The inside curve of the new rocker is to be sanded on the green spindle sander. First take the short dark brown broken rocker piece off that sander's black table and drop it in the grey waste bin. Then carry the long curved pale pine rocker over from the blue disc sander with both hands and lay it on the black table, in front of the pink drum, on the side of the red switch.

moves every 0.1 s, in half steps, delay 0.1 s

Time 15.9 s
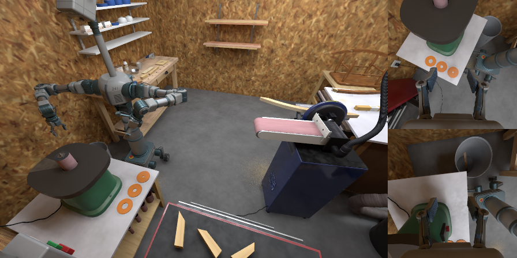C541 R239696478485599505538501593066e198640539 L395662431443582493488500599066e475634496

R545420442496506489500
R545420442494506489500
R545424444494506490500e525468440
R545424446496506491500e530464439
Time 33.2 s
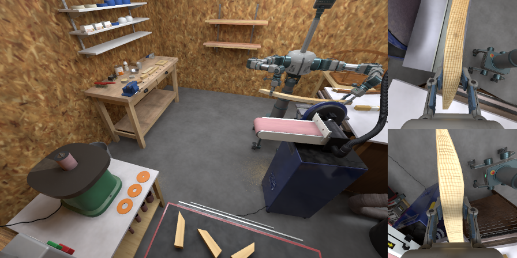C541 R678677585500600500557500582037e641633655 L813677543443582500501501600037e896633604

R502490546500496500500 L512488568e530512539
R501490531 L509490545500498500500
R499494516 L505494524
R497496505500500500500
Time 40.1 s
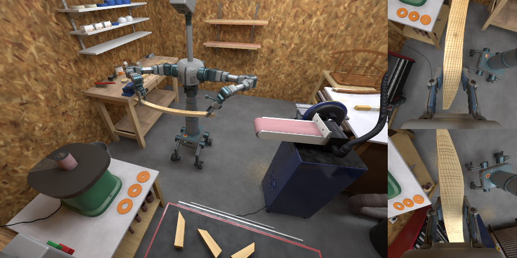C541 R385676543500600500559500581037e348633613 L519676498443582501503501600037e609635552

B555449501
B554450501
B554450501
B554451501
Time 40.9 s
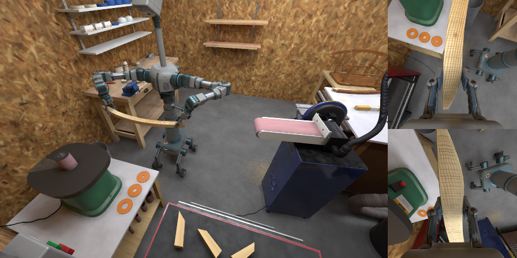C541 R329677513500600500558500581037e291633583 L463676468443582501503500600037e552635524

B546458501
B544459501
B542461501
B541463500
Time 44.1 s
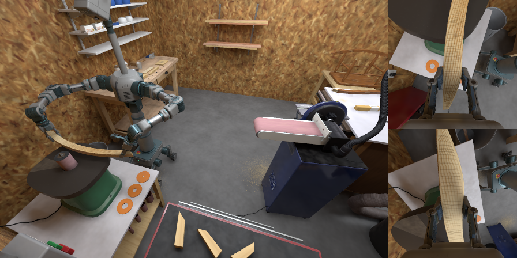C541 R250691452501600501555499583037e230640529 L385690412443582500500500600037e469636471

R497532497 L497530497e488504489
R500518502 L500516502
L501502504
hold
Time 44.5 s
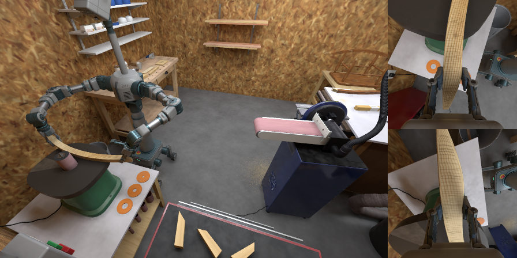C541 R249697450500600500555500583037e231642528 L385697410443582500500500600037e468637470

hold
hold
hold
R499498504 L500498502
R499502504498502502500 L500502502
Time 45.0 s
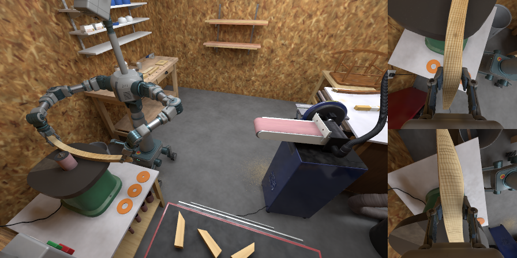C541 R249697450500600500555500583037e231642528 L385696410443582499500501600037e468637470

R499506504 L500506502
R500508502 L499506504502496500500
R500494502 L499496504500498500500
hold
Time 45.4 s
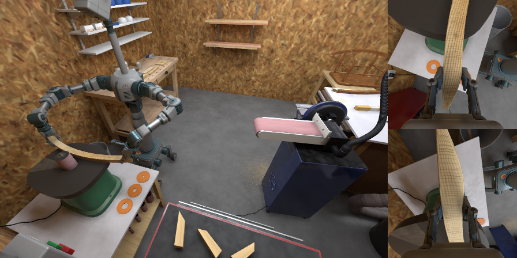C541 R249698450500600499556501583037e230643529 L385697410443582499499501600037e468637470

hold
hold
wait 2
R500498502500500500528 L502496502500500500529
hold
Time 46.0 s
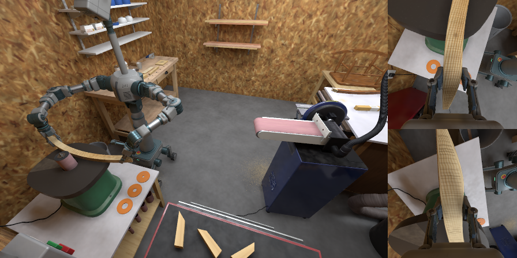C541 R249698450500600499556501583037e230642529 L384697410443582499499501600037e468637470

hold
L499496504
hold
hold
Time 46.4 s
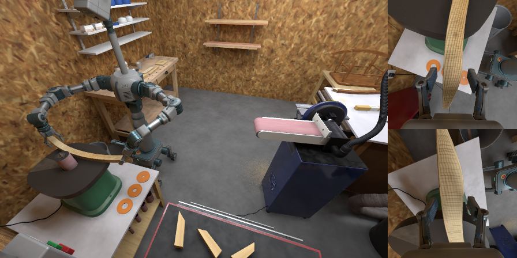C541 R249698450500600500556501583065e231643529 L385697410443582499499500600066e468637470

R499494504 L502494502
R499480504 L510484502
R502462502 L520468504
R503444507 L531452509
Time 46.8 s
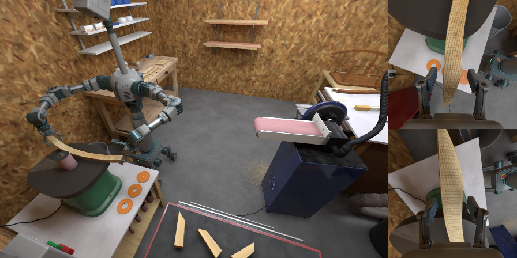C541 R249695450500600499556501583065e230642529 L386695410443582499499501600066e468637471

R503430513 L540442513
R507426524 L548440525
R511428535 L549442537
R513434544 L550444544
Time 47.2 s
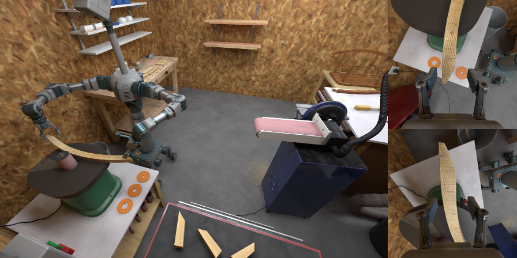C541 R250681453499600499556501583065e230636530 L395684414443582499499501600066e474635477

R513440544 L547450545
R511452535 L537460535
R507468524 L523474524
R502484511 L510486512
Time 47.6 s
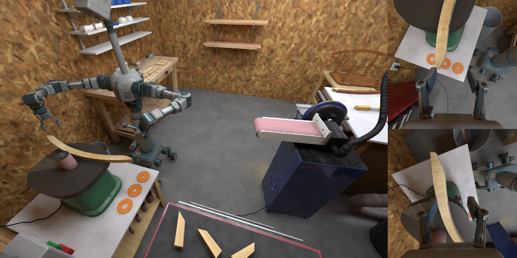C541 R253670461499600499556501583065e227632536 L405674422443582499499501600066e482636486

hold
hold
hold
hold
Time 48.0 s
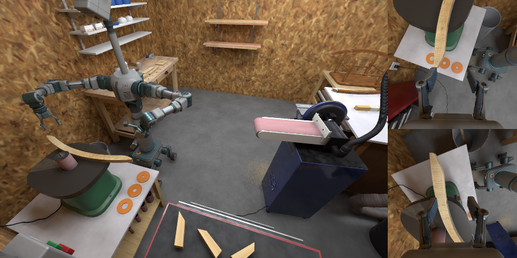C541 R253669462499600500556501583065e227631536 L405674422443582499499500600066e483636488

hold
L497496503
hold
L498496502
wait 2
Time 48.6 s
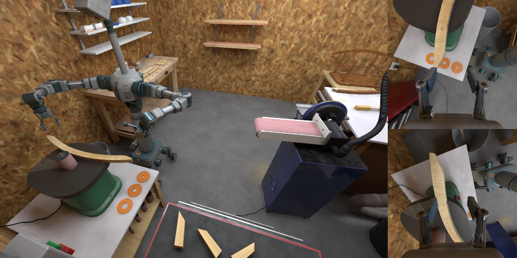C541 R253669462499600500556501583065e227631536 L405674422443582499499500600066e483636487

hold
hold
hold
hold
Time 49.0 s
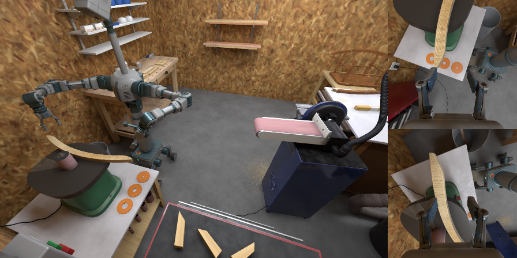C541 R253669462499600500556501583065e227631536 L405674422443582499499500600066e483636487

hold
hold
hold
hold
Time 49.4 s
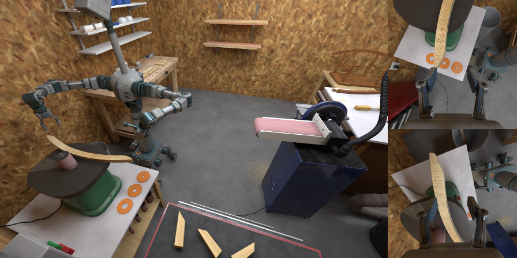C541 R253669462499600500556501583065e227631536 L405674422443582499499500600066e483636487

done
